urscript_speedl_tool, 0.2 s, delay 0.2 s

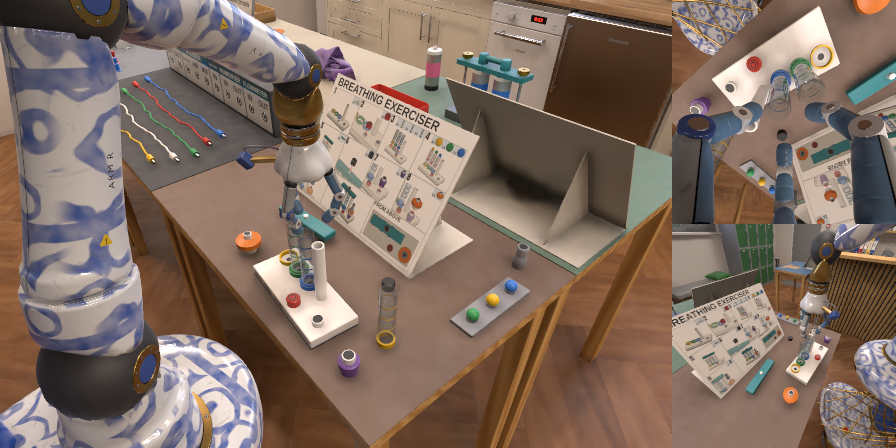R -65 479 640, -1 100 -1, 46 1 89, 48, tips 0 -32 147, 27 16 147, -27 16 147. Base. Camera 658, -2 61 79, 100 3 0

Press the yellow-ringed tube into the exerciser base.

speedl(in_tool([-0.202, -0.062, 0.018, 0.00, 0.00, 0.00]), a=5)
rq_move(168)
set_thumb([0.000, 0.000, 0.000])
set_index([0.000, 0.000, 0.000])
set_middle([0.000, 0.000, 0.000])
set_base([0.000, 0.000, 0.00])
